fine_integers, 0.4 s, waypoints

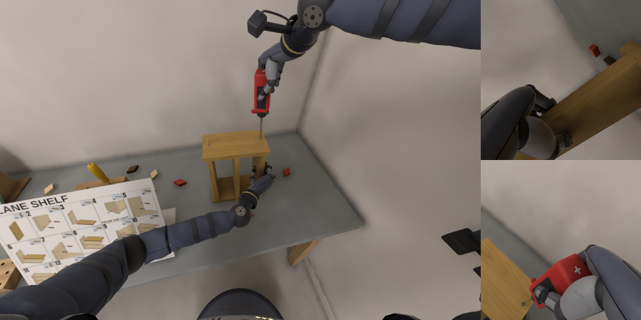R 586 -71 450, 1 3 -100, 94 35 2, 25, tips 41 30 120, 16 73 125, 4 66 123, -12 61 120, -28 68 109. L 577 -73 142, 99 15 1, -15 99 1, 10, tips 15 -33 124, 21 -58 126, 5 -58 126, -12 -58 122, -27 -58 110. Base. Head 0 47. Camera 128 0 671, 68 0 -73, 0 -100 0
58604,-7148,45045,-17827,-25794,-466,2490,4061,2993,12034,1562,7326,12466,364,6640,12333,-1208,6065,12032,-2805,6793,10921,57685,-7332,14200,-1099,15623,1192,1008,1517,-3312,12433,2100,-5798,12552,483,-5842,12552,-1238,-5849,12176,-2741,-5781,10957,0,0,0,-3,8211

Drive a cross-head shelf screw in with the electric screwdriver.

58525,-7571,42833,-17874,-25536,37,952,3159,7656,9182,2029,3758,11105,508,5380,11876,-1203,6046,12025,-2797,6779,10919,57738,-7291,14195,-1151,15616,1128,0,1741,-6598,10936,2046,-4091,11851,442,-5018,12160,-1163,-5348,11970,-2608,-5372,10846,-12,0,3,-11,8213
